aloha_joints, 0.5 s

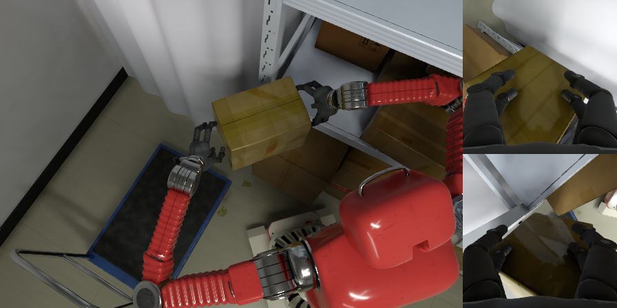R joints 94 35 -82 118 69 -77 -104, 524 -37 977, 42 28 -86, -89 -7 -46, 104, tips 18 -60 147, 18 60 147, -18 60 147, -18 -60 147. L joints 6 65 6 130 -106 55 26, 501 292 969, 66 -48 -57, 67 5 74, 79, tips 18 47 147, 18 -47 147, -18 -48 146, -18 47 146. Torso joints 379. Camera 66 315 2025, 32 -6 -94, -27 -96 -3
[0.097, 1.133, 0.104, 2.276, -1.855, 0.965, 0.449, 0.62, 0.018, 0.047, 0.147, 0.018, -0.047, 0.147, -0.018, -0.048, 0.146, -0.018, 0.047, 0.146, 1.634, 0.617, -1.433, 2.059, 1.198, -1.338, -1.810, 0.82, 0.018, -0.060, 0.147, 0.018, 0.060, 0.147, -0.018, 0.060, 0.147, -0.018, -0.060, 0.147, 0.379]

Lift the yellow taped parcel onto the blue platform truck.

[-0.128, 1.111, 0.411, 2.050, -1.562, 1.014, 0.023, 0.63, 0.018, 0.047, 0.147, 0.018, -0.048, 0.146, -0.018, -0.039, 0.147, -0.018, 0.057, 0.147, 1.589, 0.308, -1.448, 1.918, 1.067, -1.293, -1.637, 0.82, 0.018, -0.060, 0.147, 0.018, 0.061, 0.147, -0.018, 0.058, 0.147, -0.018, -0.066, 0.146, 0.380]
